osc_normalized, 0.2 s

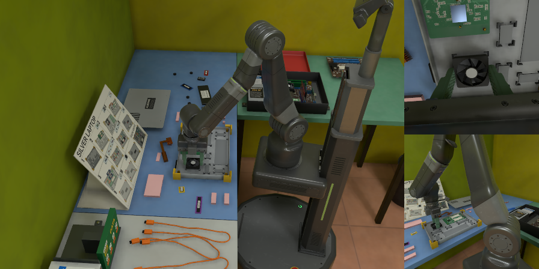R 401 200 32, 0 0 -100, -98 -18 0, 53. Base. Camera 95 1314 1151, 18 -74 -65, -97 -24 0

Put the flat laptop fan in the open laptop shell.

[-0.004, -0.004, -0.022, 0.000, 0.000, 0.000, 0.21, 0.000, 0.000, 0.000]
